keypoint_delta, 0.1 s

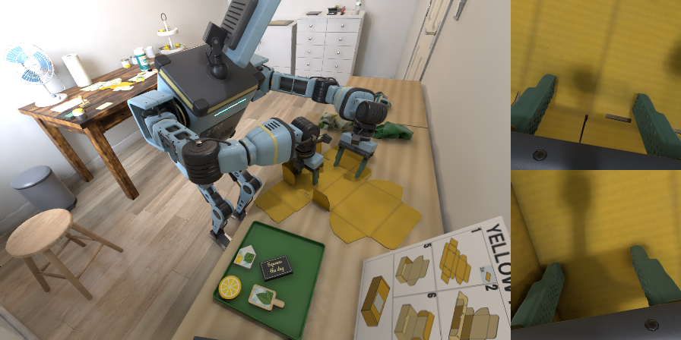R 146 578 613, 13 99 10, 63 0 -78, 66. L 292 568 631, -25 94 -21, -65 -1 76, 76. Base. Camera 594, -5 66 75, 100 7 0

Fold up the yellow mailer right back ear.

R501516500500500499500500498 L507481506532501459495502536 B500500500
